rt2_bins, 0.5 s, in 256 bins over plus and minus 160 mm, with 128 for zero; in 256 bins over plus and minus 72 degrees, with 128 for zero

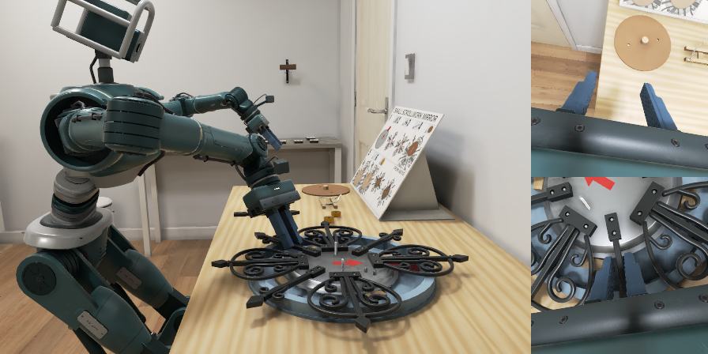R 484 -324 838, 39 -40 -83, -71 -70 0, 15. L 473 324 946, 64 -6 -77, -9 -100 0, 59. Base. Camera 444 -1173 1148, -1 98 -20, 100 0 -3

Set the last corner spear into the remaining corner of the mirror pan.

0 112 172 168 128 128 142 221 128 128 128 128 128 128 118 128 128 128
